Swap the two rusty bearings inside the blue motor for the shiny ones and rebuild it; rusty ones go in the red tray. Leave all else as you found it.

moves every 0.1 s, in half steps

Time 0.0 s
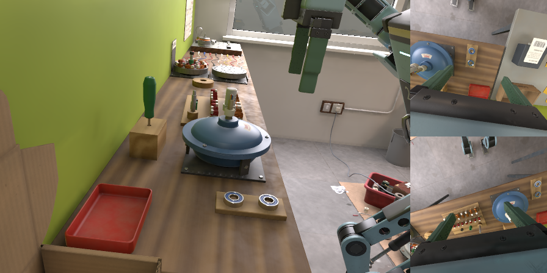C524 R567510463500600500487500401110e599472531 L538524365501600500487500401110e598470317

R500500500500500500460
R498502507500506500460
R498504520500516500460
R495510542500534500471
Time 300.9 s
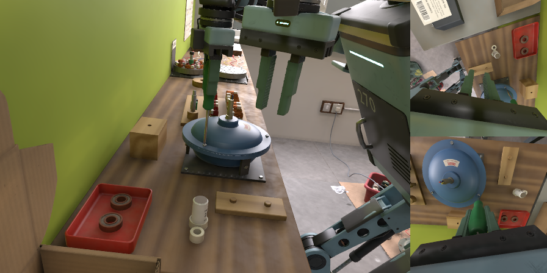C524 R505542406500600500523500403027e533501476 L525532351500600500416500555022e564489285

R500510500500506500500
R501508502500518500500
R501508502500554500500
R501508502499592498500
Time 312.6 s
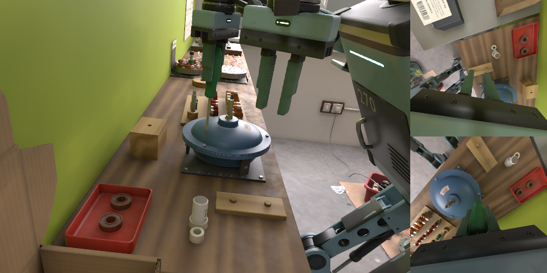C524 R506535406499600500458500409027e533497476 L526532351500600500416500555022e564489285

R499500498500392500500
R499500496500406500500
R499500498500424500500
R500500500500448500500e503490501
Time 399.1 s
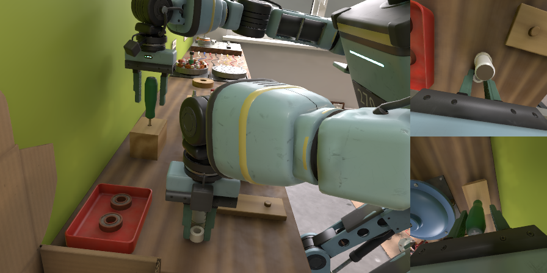C524 R470558430500600501400500509050e532507477 L504591351500600500600500496024e549517291

R500464500 L500464500e503478497
R500444500 L502442499
R503428503 L501422502
R510424509 L502408506
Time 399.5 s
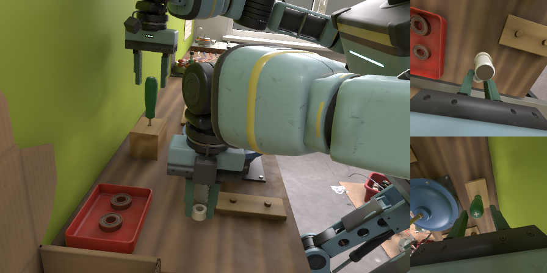C524 R471548430500600501400499509050e532502476 L504580351500600500600500496024e550512290

R521434525 L503400509
R537452542e510466568 L504394513e499454504
R553470562e517472600 L504394520e497450509
R565484575 L506400525
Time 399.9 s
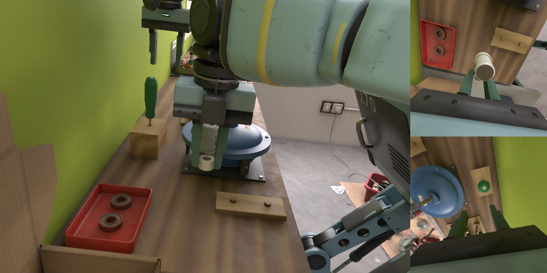C524 R480537441499600502400499509050e535495489 L505555354500600500600500496024e551502291

R572492581 L509418539
R574494583 L512440559
R575496584 L517466581
R573494585 L520484597e458472563
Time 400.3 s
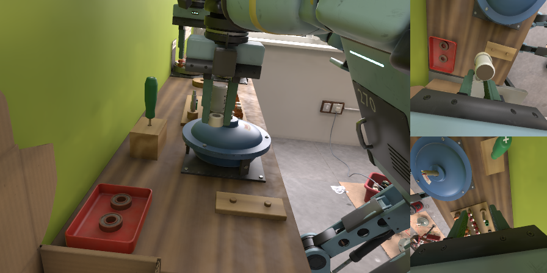C524 R494535456499600502400499509050e543494514 L507544366500600500600500496024e546496299

R573494585 L521496607e455476572
R575494584 L523500611e457478578
R574496583 L523502611
R573494585 L523500611
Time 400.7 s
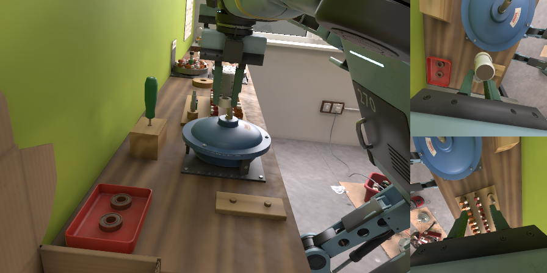C524 R512534476499600502400499509050e557495533 L513544392500600500600500496024e536491315

R573492585 L522500609
R572492583 L522500609500498500500
R571494579e580514555 L521502605
R565496573499500498500e579512547 L519504599
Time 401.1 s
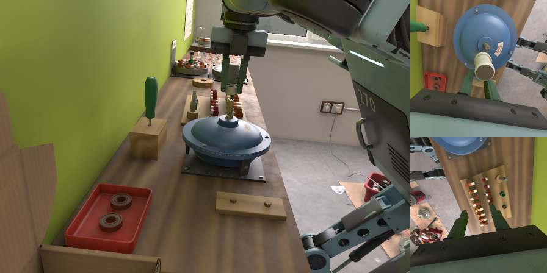C524 R527532494499600502400499509050e575499547 L518544415500600499600500497024e530489336

R551496559 L517508581502500499500
R534496539 L511512558
R518498521 L505512534
R507500508 L502508512e500498513
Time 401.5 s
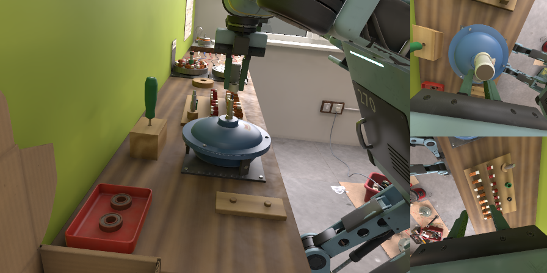C524 R534532501499600501400499509050e585501553 L520546426500600500600500497024e529490349

L501506502e503492501
Le501496497
hold
hold
hold
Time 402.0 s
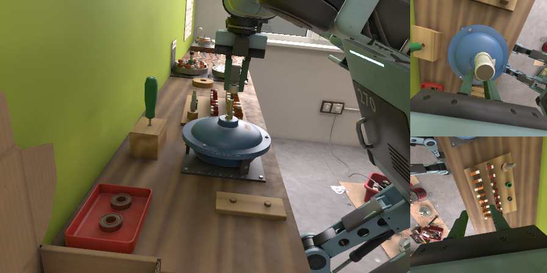C524 R534532502500600501400499509050e586501553 L520547426500600500600500497024e529489349

L500502500
L500504500
L498512501
L498520501
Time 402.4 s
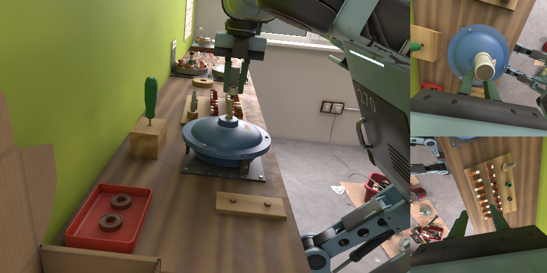C524 R534532501500600501400499509050e586501553 L520549426500600500600500497024e529490349

L498526501
L500530500
L500534500
L500534500
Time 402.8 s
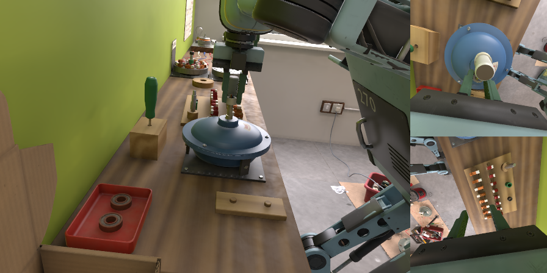C524 R534532502500600501400499509050e586501553 L520556426500600500600500497024e528493349

L500532500
L500530500
L500524500
L500520500
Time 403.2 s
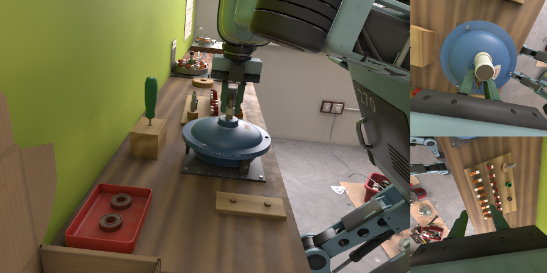C524 R534532501500600501400499509050e585501553 L520561426500600500600500497024e527496350

L500516500
L500518500
L499522498
R498500501 L499528498
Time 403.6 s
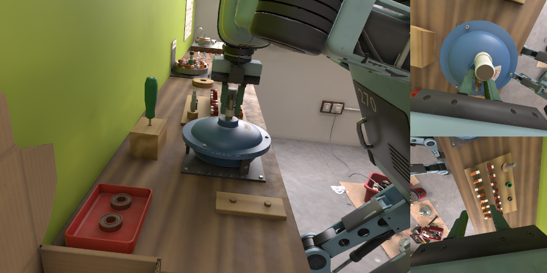C524 R534532501499600501400499509050e586501553 L520562426500600500600500497024e527497350

L499528498
L499530498
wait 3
L499524498
L499522498
L499516498
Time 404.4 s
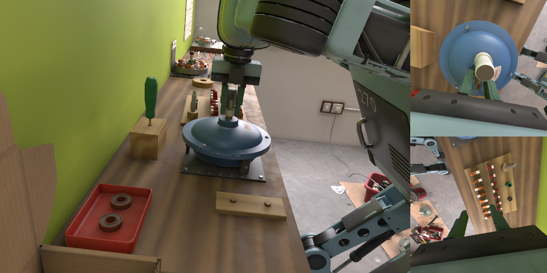C524 R534532501499600501400499509050e585501553 L520562426500600501600500497024e526498350

L499512498
L499506498
L499500498
L499498498
L499496498
hold
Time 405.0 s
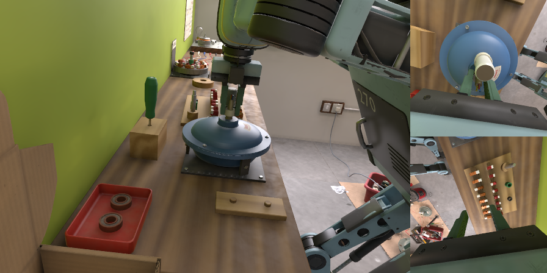C524 R534532502500600501400499509050e585501553 L520562426500600501600500497024e526497349

hold
L499496498498500501521
hold
hold
hold
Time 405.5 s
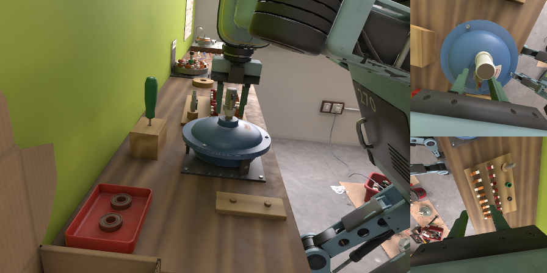C524 R534532501499600501400499509050e585501553 L520562426500600500600500497045e527497349

L501500502
hold
L500494500
L500486500
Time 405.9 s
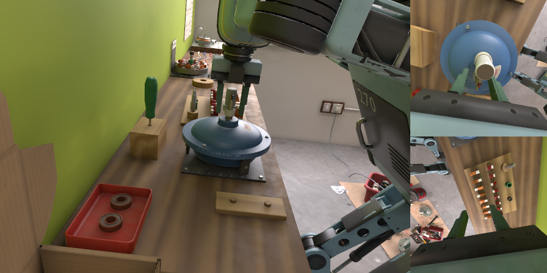C524 R534532501500600501400499509050e585501553 L520561426500600500600500497045e527497350

L500468500
L502450499
L501436496
L503430491e513458489
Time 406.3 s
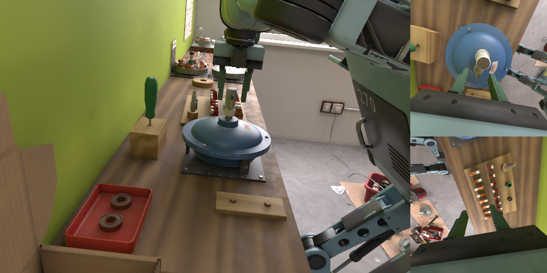C524 R534532501500600501400499509050e585501553 L520551426500600500600500497045e528492349

L507436477
L512448456
L516464434
L520476415
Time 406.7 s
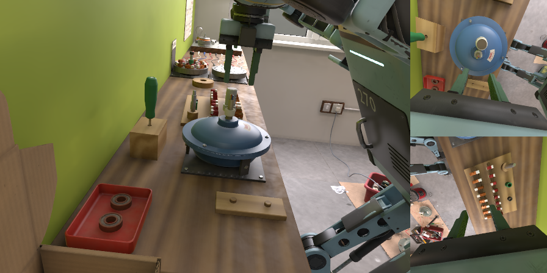C524 R534532502500600501400499509050e586501553 L522540417500600500600500497045e531486340

L523484406
L524486403
L524484403e536498406
L525486405e542500406
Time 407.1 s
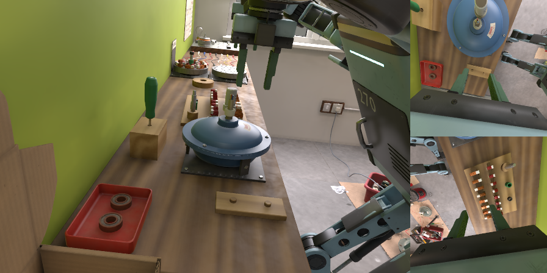C524 R534532501500600501400499509050e586501553 L526537399500600500600500497045e536485320

L522488410e543504416
L521488417
L517490433
L512492454
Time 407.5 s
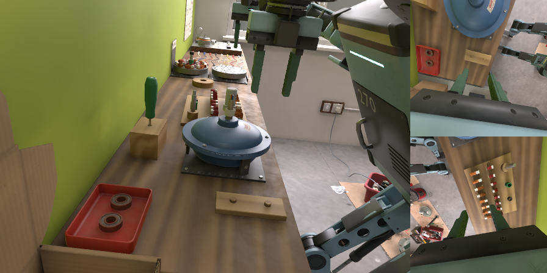C524 R534532501500600501400499509050e585501553 L531534380500600500600500497045e545487303

L506496473
hold
hold
hold
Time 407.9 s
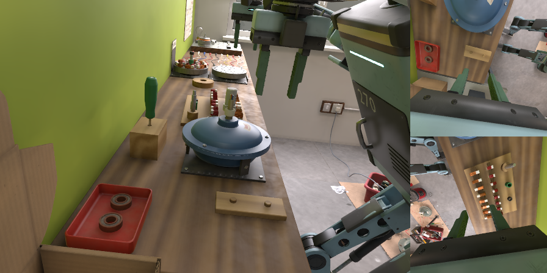C524 R534532501500600501400499509050e585501553 L532533375500600500600500497045e547488300

hold
hold
hold
hold
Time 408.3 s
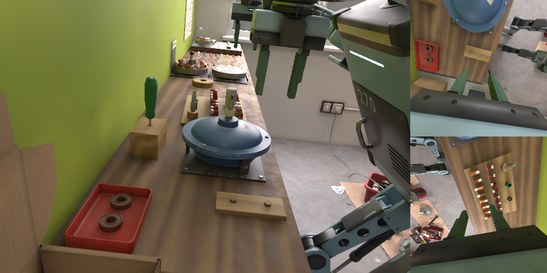C524 R534532501500600501400499509050e585501553 L532533375500600500600500497045e547488300

hold
hold
hold
hold
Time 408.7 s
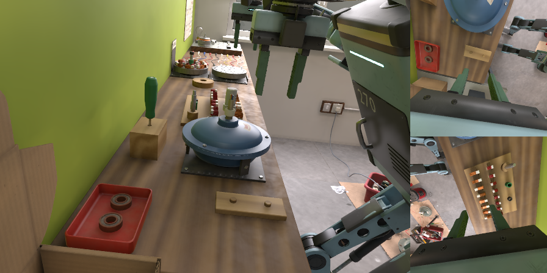C524 R534532501500600501400499509050e585501553 L532533375500600500600500497045e547488300

done
